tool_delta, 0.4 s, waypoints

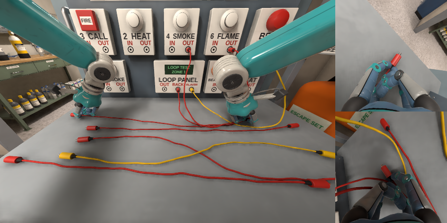R 280 232 322, 61 77 18, -74 64 -22, 0, tips 0 23 79, 9 0 123, 0 -5 97, -9 0 124. L -328 231 355, -62 78 2, -78 -63 2, 0, tips 0 -24 80, 8 0 124, 0 5 96, -8 0 124. Base. Head 0 32. Camera 245, 0 53 85, 100 0 0

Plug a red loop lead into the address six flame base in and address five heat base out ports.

R500500500500500500500t500500505i493500499m500494490r509500498 L501500501499500499500t500500504i490500495m500507490r510500495 B501500500
